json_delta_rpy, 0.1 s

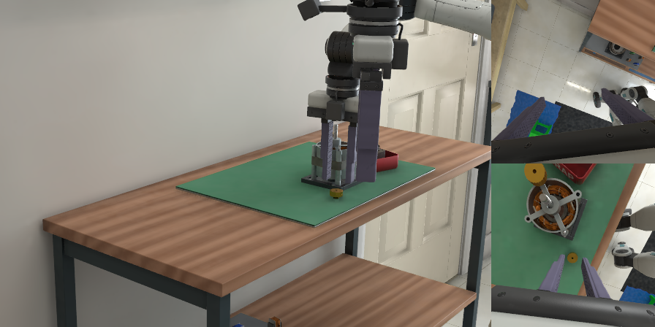R 449 -86 856, 0 0 -100, -94 33 0, 39. L 408 447 1045, 0 0 -100, 0 -100 0, 128. Base. Camera 432 1514 1343, 12 -95 -28, -99 -13 2

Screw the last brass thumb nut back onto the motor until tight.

{"right": {"position": {"x": 0.2, "y": -0.1, "z": -0.9}}}
